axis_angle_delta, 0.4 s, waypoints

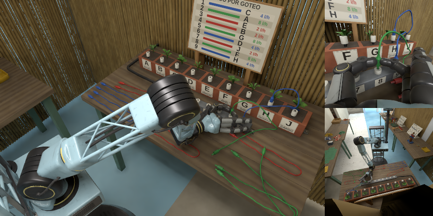R 854 -164 75, 97 -24 -1, -24 -97 0, 5, tips 0 -16 158, 30 102 174, 0 12 160, -30 94 176. Base. Camera 120 -594 953, 42 56 -72, 76 -65 -6

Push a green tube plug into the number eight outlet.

position: 0.0 0.0 -1.2; rotation: -0.27 -0.88 -0.39 0.8; gripper: 0.0; thumb: 0.0 1.8 -1.1; index: 0.0 0.6 -0.4; middle: 0.0 -2.8 -2.0; ring: 0.0 0.1 0.0
base: 0.0 0.0 0.0
